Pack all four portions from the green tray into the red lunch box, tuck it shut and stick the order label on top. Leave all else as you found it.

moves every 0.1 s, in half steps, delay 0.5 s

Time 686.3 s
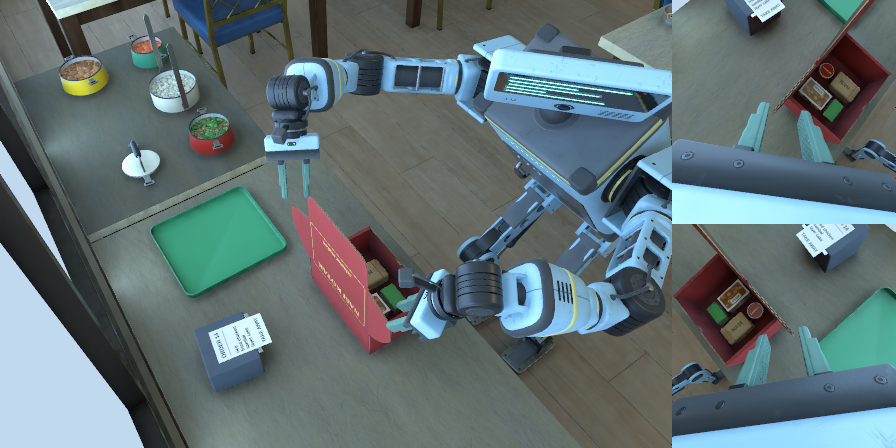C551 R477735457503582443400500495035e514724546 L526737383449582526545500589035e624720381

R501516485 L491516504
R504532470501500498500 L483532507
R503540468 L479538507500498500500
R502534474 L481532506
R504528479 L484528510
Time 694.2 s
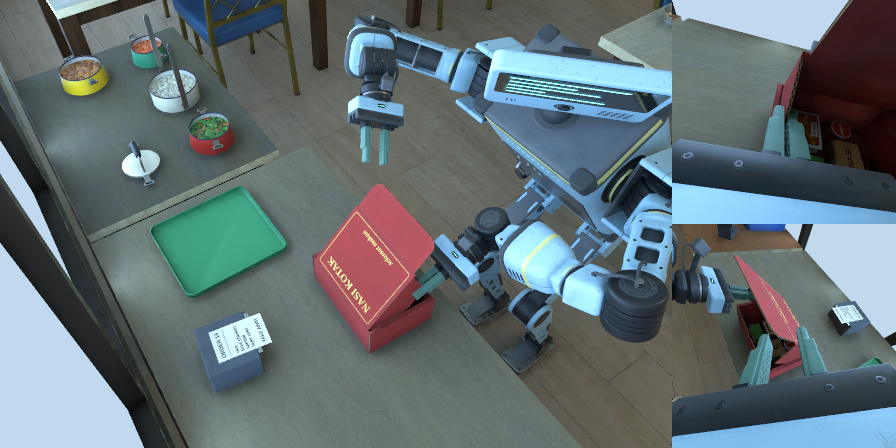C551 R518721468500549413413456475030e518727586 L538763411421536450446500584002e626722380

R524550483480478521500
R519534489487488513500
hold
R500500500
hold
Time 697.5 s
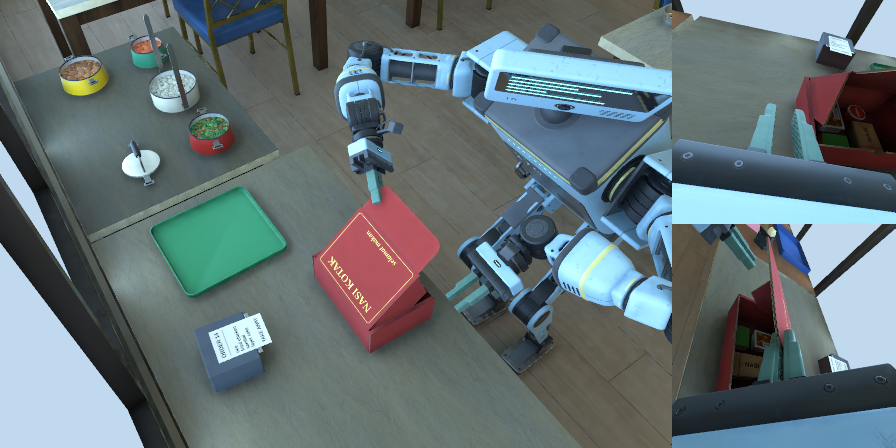C551 R523742456512529405449420469002e517744585 L559759400420544459455502590015e661720370

R507520504481500533500 L499446511505528485500e504494502
R504512502481500533500 L499448511505526485500e496496500
R497500496481498533500 L501468507503516490500e494500499
R492494494481498533500 L501490503502506496500
R488486492479500534500
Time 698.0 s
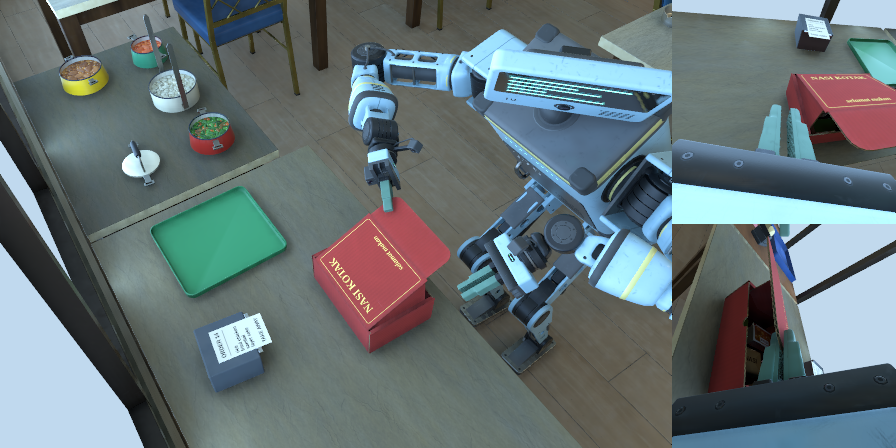C551 R528753459506514401475405485002e521754591 L559744402420557482480502598003e668719371

R485482490479500534500 L500500500500500500500
R480478486479500534500
R477478484479500532500
R475480483479500532500
R472482484481502533500e492502476
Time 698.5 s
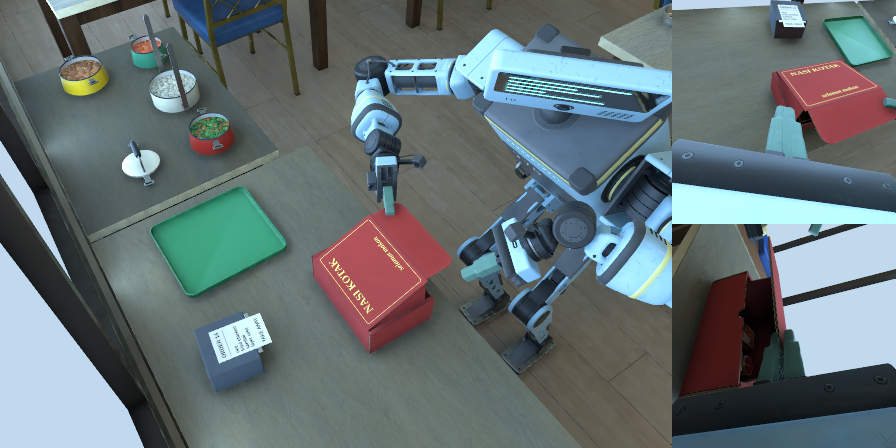C551 R528755459504498400503400502002e524764590 L559736404423564496495500600000e667719371

R470482480481502533500e487492473
R469484482480502530522e487490473
R481492488487502521500
hold
R498502499
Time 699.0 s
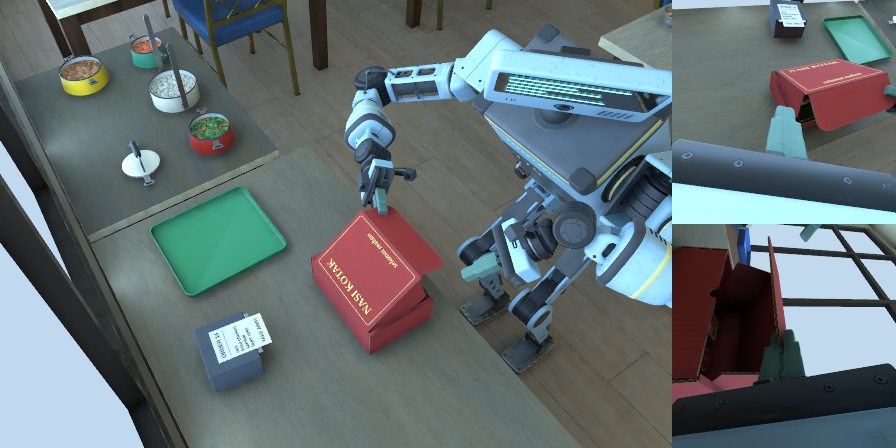C551 R522749455508481402531407521002e523767585 L559736404423564496495500600000e667719371

hold
hold
hold
hold
hold
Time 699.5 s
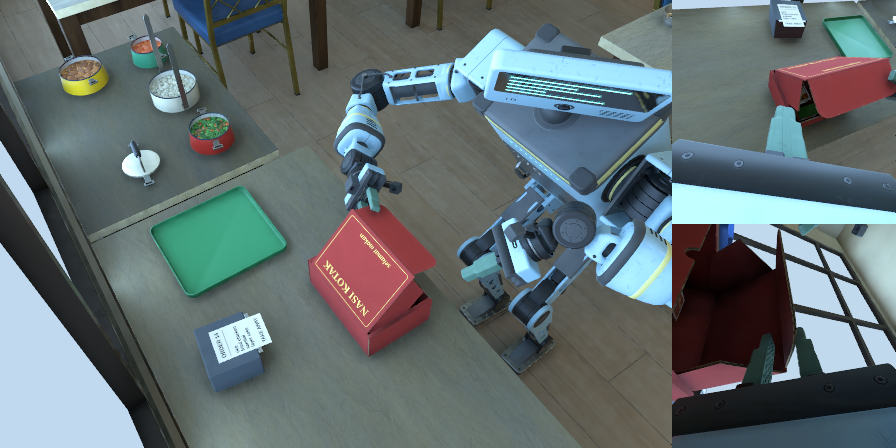C551 R518746452511472405547417530025e521766581 L559736404423564496495500600000e667719371

hold
L498502499
hold
L498500499
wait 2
R496508525
R494516548
R490520560501502494500
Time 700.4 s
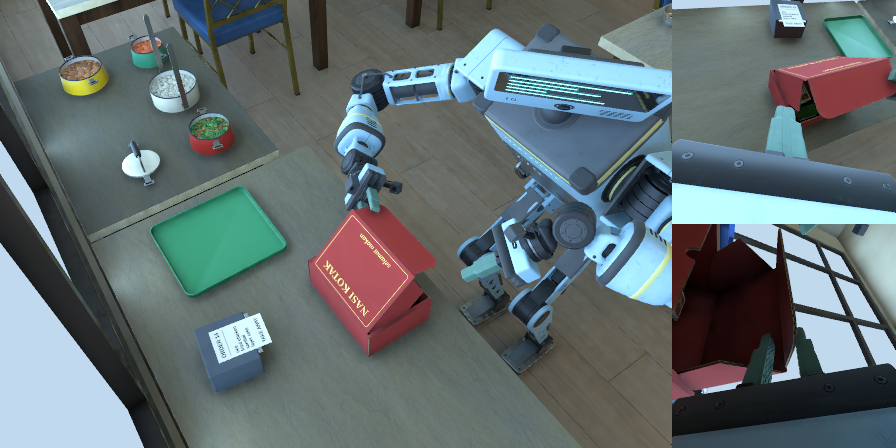C551 R517746452511472405547417530025e521766581 L559736404423564496495500600000e667719371

R490518555503506486500 L500500500
R488514537507510477500
R487508518509514469500
R486506506510514467500
R481508502511512465500
R475508501511512465500
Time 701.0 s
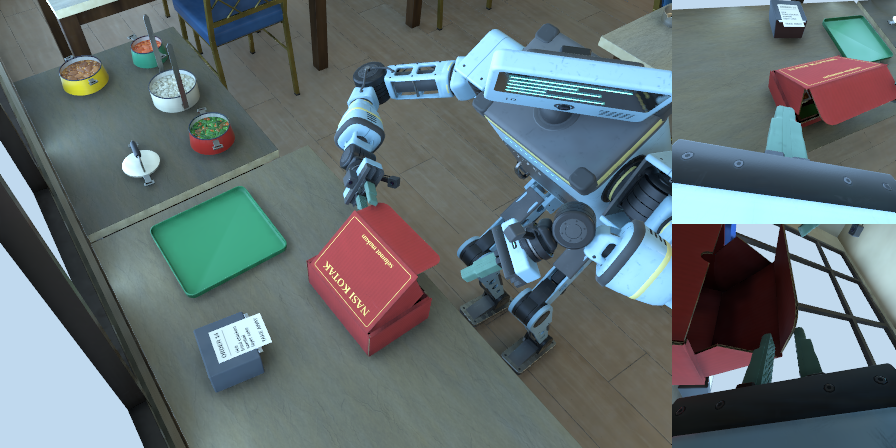C551 R516750462509472404545415529024e525765592 L559736404423564496495500600000e667719371

R474508498511510465497
R470508494511510465497
R467508490511508465500
R463510488512508463500
R462508486512506463496
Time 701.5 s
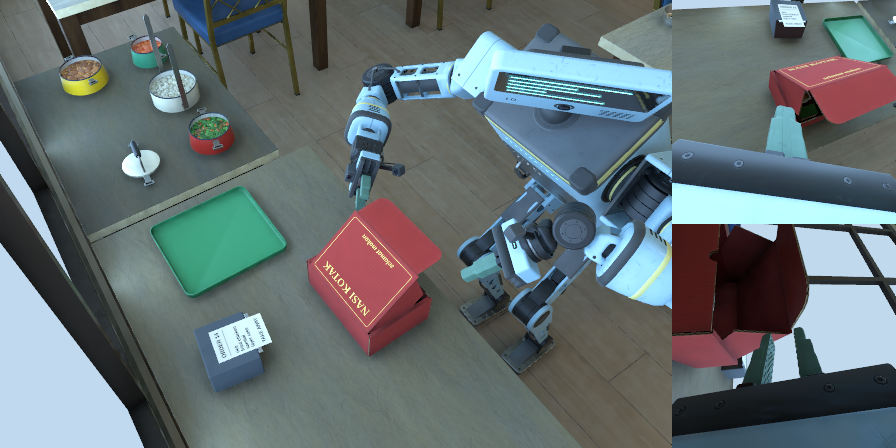C551 R512752466491482402521403516024e531776594 L559736404423564496495500600000e667719371

R462508481512506463500
R461508480513504464500
R460510478513502464500
R460510478513502464494
R459512475513502464500
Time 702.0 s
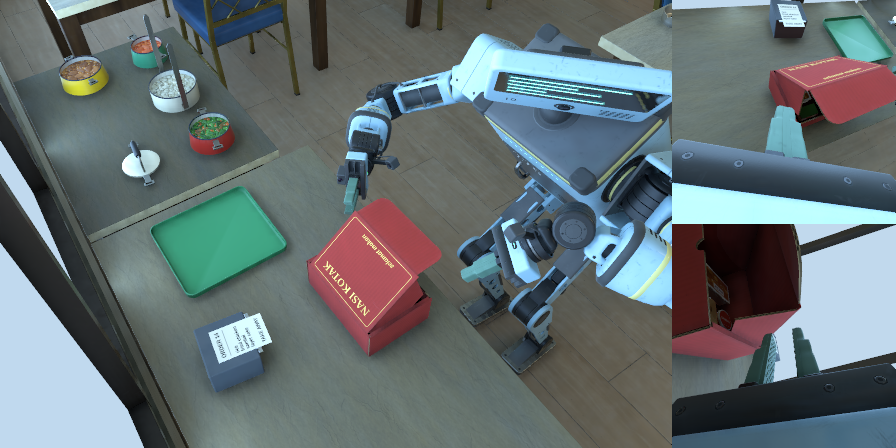C551 R503754464480498402489401505017e532783587 L559736404423564496494500600000e667719371

R460512473513502466500
R459512470513500464500
R459512470515500465496 L494498504499502502500
R462514470515498465500 L458486513499506511500
R463516470515498465495 L421474528498510521500
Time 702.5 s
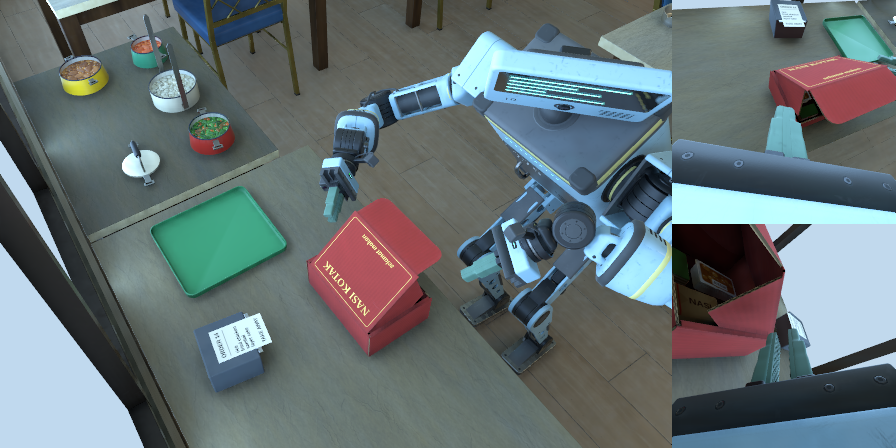C551 R492757458480516403456410494011e526780576 L559736404423564496494500600000e667719371

R464518469515498465500 L409468548496512525500
R467518468515498465500 L419468564494510521500e423480515
R472518470514498467500 L436472578493504514500
R477520470514496467500 L449480589494502508500
R481524470515496465500 L457490595496498503500
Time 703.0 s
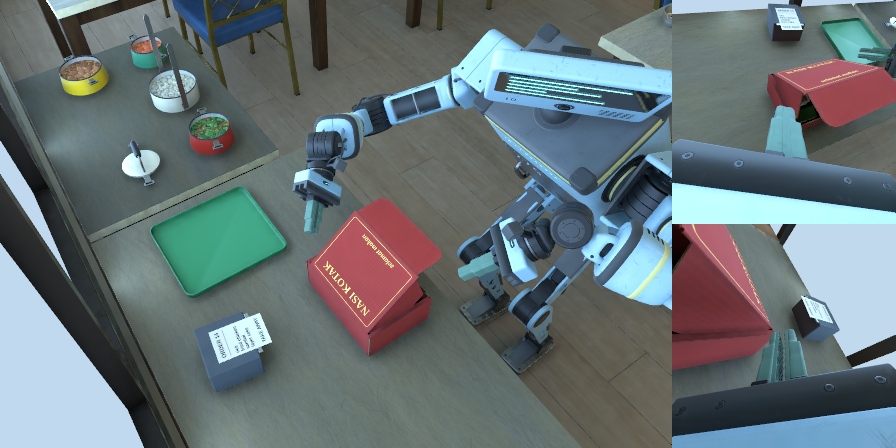C551 R482760449490534407430431482000e520774561 L553734405420560498497500600000e661718371

R487526471515496465500 L464498598500496496500e414462547
R496530473513496464500 L469504598502494487500e416456556
R505534476513494464500 L470508599504492482500e412460568
R519540480513494466500 L468514600508492479500e414468573
R527540487512494468500 L470516592509492478500
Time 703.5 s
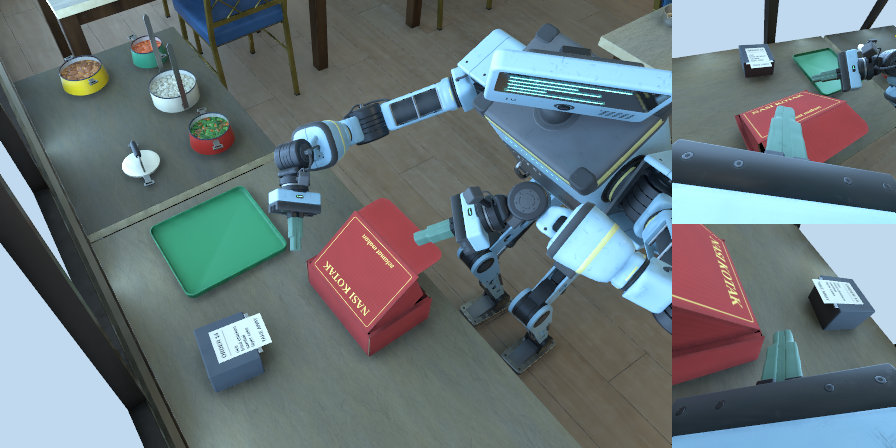C551 R474765441507548412413460471000e518764542 L535727425413549500503506600000e638712377

R519526494508496479500 L483512556505494485500
R506510496 L495504520
L501500498
hold
hold
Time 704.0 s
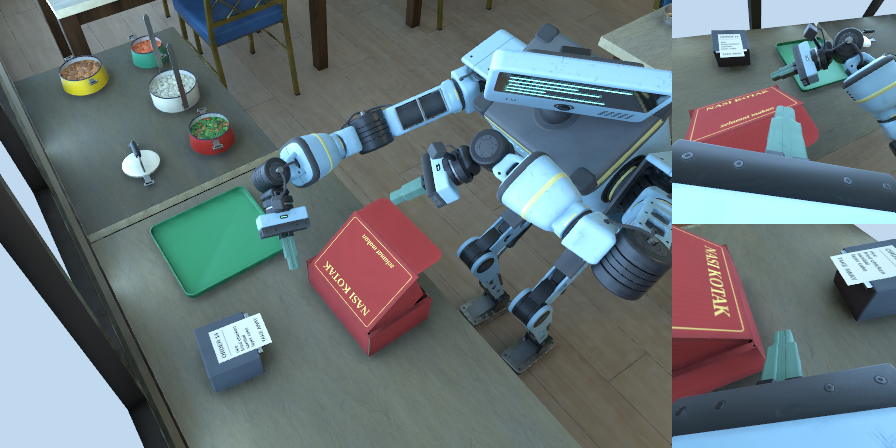C551 R476774434528553420407493463000e520755525 L525729451420560496497502600000e616703395

hold
R504512491500496500500 L498518504500498500500
R510522480500494500500 L494536508500496500500
R514526480500492500500 L493546510502496501500
R514518494 L498544508502496501500
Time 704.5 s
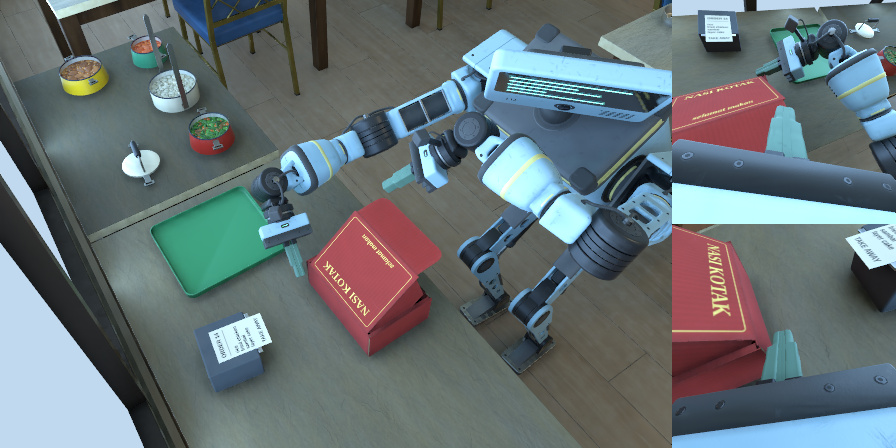C551 R477776434532553422408500462000e521754523 L524730456423564496495500600000e613702397

R518510504 L504546506
R513506511 L504542506
L502538505e496508500
L502536501e495508502
L500534500499500502500
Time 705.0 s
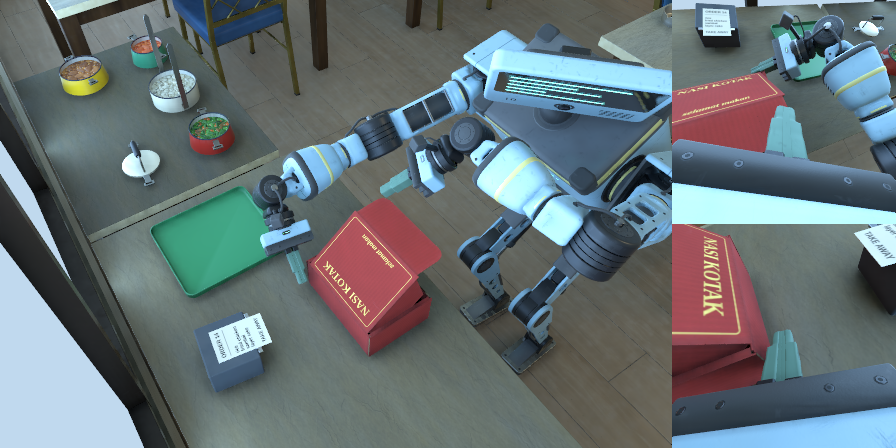C551 R479780430536553423409500458000e524750516 L523738457423564494492500600000e610706398

L496534496498500504500
L488530492500500504500
L484528487500500504500
L479526485499500506500
L477524484500500509500
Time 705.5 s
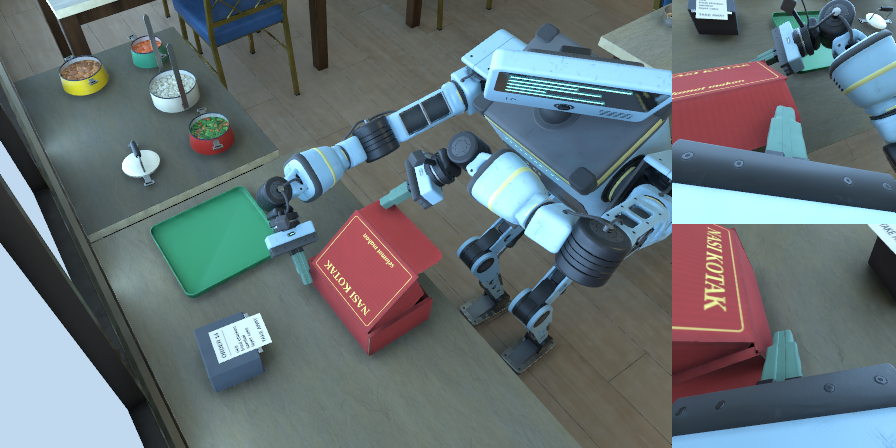C551 R481781432536553423409500458000e522757522 L524748458423564494491500600000e609710398

L478522482499498511500
L478522482498498513500
L481520484498498513500
L491524491500498509500
L497528496499498506500
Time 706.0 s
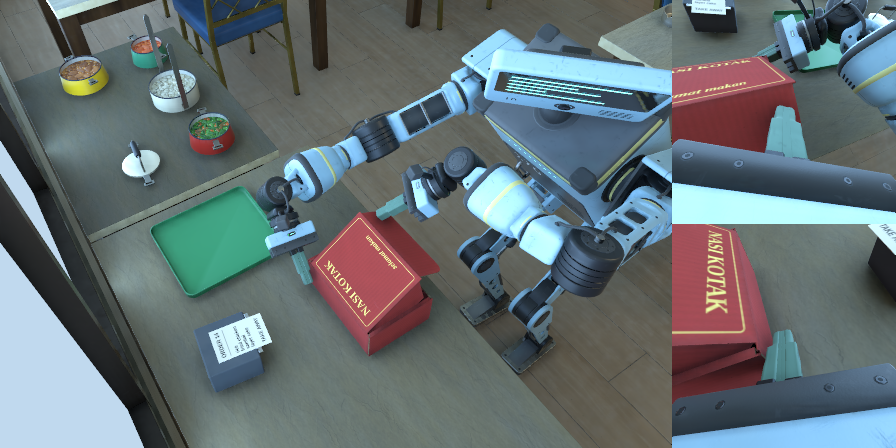C551 R481781432536553423409500458000e522757522 L521755456420560494492500600000e608716396

L501530498e496516498
L501528498500500504500e497514501
L499528497500498504500
L499530497500498504500
L501530498
